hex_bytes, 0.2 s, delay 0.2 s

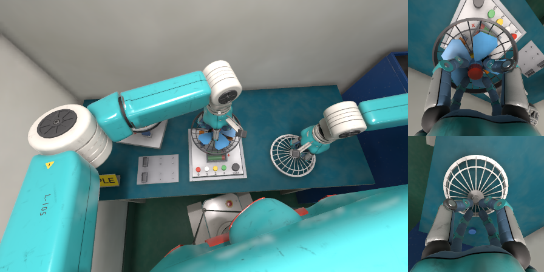R 319 611 199, 0 100 0, 20 0 98, 19, tips 0 -16 123, 16 0 123, 0 16 123, -16 0 123. L 29 533 245, 0 100 0, -9 0 -100, 40, tips 0 27 123, 26 0 123, 0 -26 123, -26 0 123. Base. Camera 694, -2 93 38, 100 2 0

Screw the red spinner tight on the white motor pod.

800800800800800800D938008008008008008008008008008008008008048028067FF7FF2BFAF2800800800800800800800800800800800800800800800
